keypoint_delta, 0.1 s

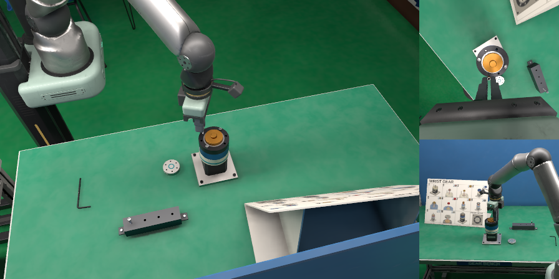R -34 664 556, 0 100 0, -20 0 -98, 7. Camera 827, -1 79 61, 100 2 0

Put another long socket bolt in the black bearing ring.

R500506500499500493501500507
